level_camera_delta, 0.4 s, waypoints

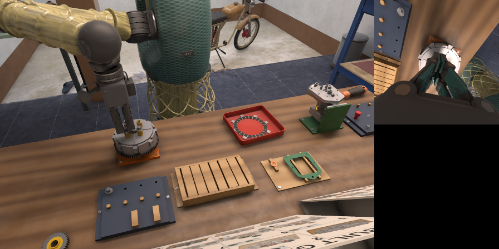R -188 414 491, 1 100 1, -36 0 93, 0. Base. Camera 529, -3 65 76, 100 4 0

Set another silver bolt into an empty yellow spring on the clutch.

R500501500500596501499 B500500500
